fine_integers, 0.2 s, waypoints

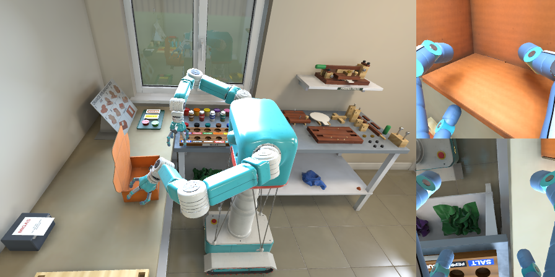R 417 -97 150, 1 8 -100, 63 -77 -6, 104, tips 0 -59 123, 59 0 123, 0 58 123, -59 0 123. L 594 195 50, 64 4 -77, -50 -74 -46, 80, tips 0 47 123, 46 0 123, 0 -46 123, -46 0 123. Base. Camera 331 896 877, -7 -81 -58, -100 4 5
41673,-9705,14991,-28885,-10281,-575,10378,0,-5878,12320,5882,0,12329,0,5840,12326,-5887,0,12312,59382,19496,5040,-25375,9583,-8947,7961,0,4685,12340,4624,0,12314,0,-4617,12304,-4606,0,12328,0,0,0

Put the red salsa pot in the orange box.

41665,-9713,14997,-28886,-10279,-581,10444,0,-5871,12266,5952,0,12306,0,5876,12321,-5911,0,12310,59029,19600,8176,-25476,9588,-8914,7991,0,4629,12255,4617,0,12276,0,-4654,12305,-4554,0,12312,-1,2,-2
